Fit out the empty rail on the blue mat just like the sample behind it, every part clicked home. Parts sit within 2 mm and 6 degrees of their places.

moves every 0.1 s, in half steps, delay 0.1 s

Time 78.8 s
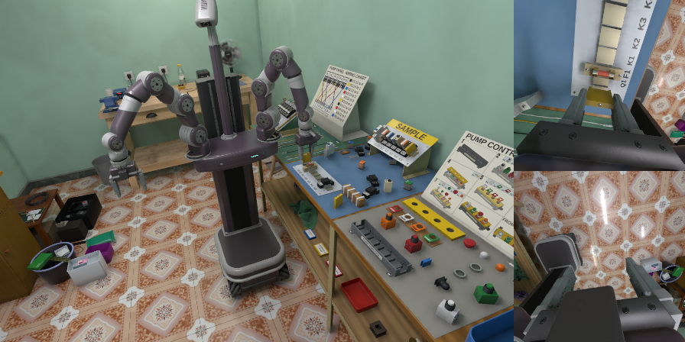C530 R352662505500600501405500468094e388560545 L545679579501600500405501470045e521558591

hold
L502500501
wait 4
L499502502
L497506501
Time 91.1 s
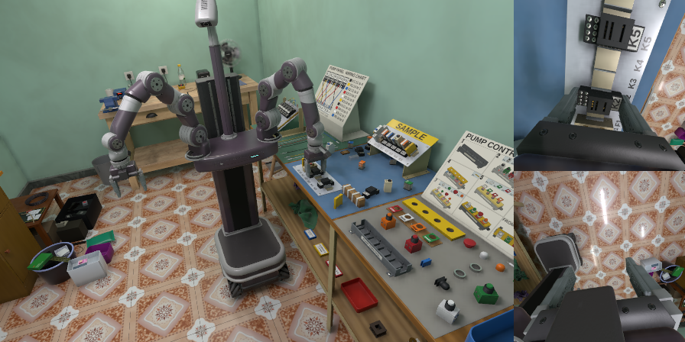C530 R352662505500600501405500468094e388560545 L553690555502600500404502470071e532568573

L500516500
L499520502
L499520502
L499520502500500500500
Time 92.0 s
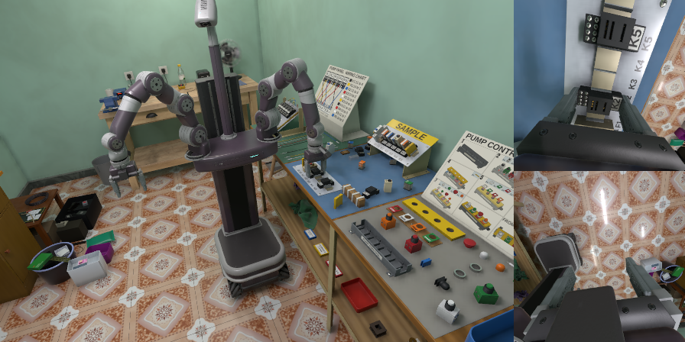C530 R352662505500600501405500468094e388560545 L553690555501600499404501470071e533569573

L500496500
hold
hold
L500496500500500500511
hold
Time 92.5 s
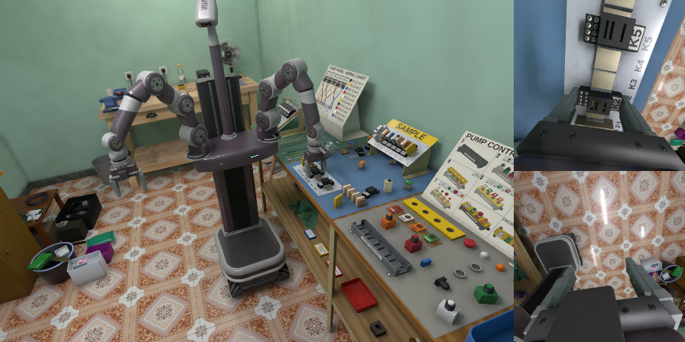C530 R352662505500600501405500468094e388560545 L553690555501600499404501470071e532568573

hold
hold
L501490503
L502474501
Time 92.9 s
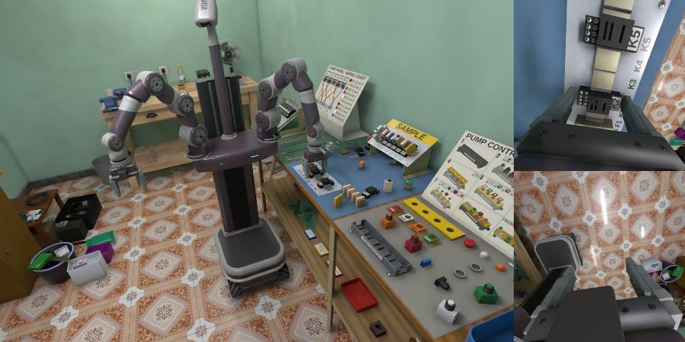C530 R352662505500600501405500468094e388560545 L553689555501600500404501470082e532568573

L508456493
L520438483500498500500
L537430467498496499500
L557434451498494499500
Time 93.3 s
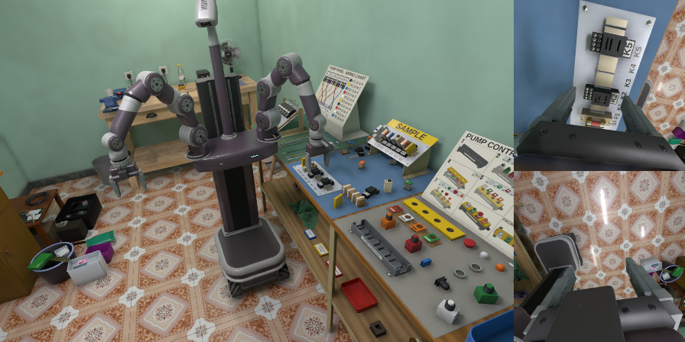C530 R352662505500600501405500468094e388560545 L556678552502600499405502469082e528563577

L573444437497494496500
L582456430497492496500
L584470424496492498500
L584480424495492497500
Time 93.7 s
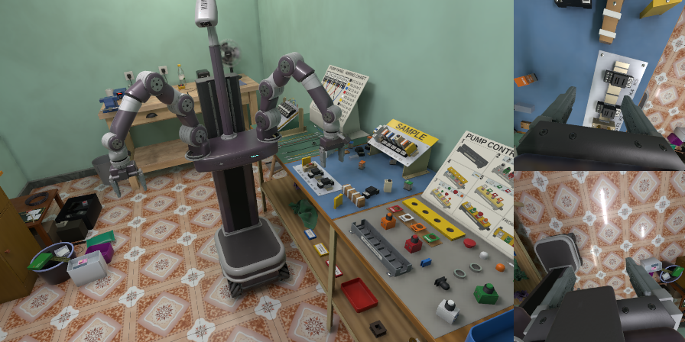C530 R352662505500600501405500468094e388560545 L571667539504600497407502465082e530563575

L587488423494492495500
L587496423494492495500
L584508424496492495500
L583520426496492495500
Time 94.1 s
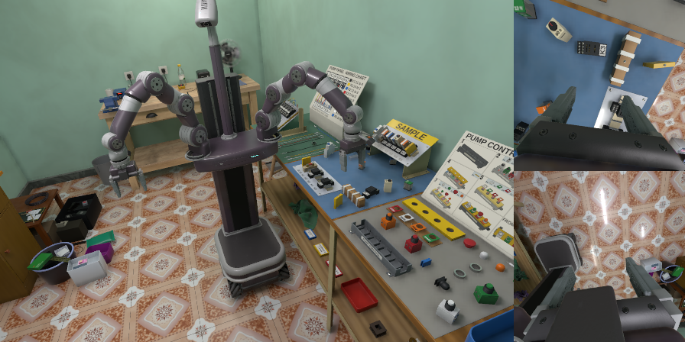C530 R352662505500600501405500468094e388560545 L589665522506600495409503459082e540571566

L571532438494492495500
L553540453
L535538471496496495500
L518532487
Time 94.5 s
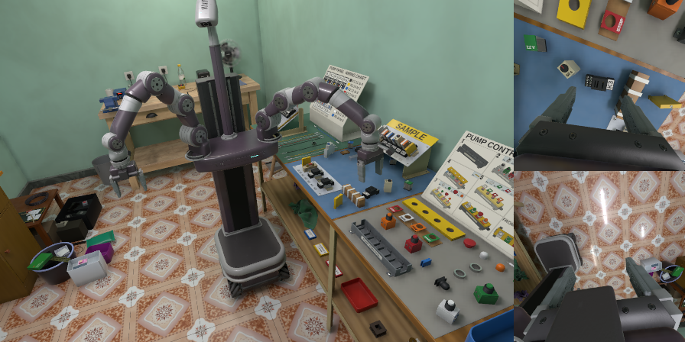C530 R352662505500600501405500468094e388560545 L603672510508599493411504455082e550586557

L506522497
L501512498
L500506500
hold
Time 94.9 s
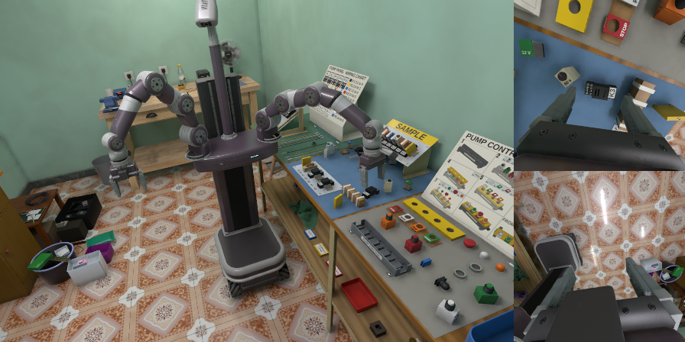C530 R352662505500600501405500468094e388560545 L604676508509599492411504454082e552591555

hold
hold
L495514502503498504500
L492534503505498507500
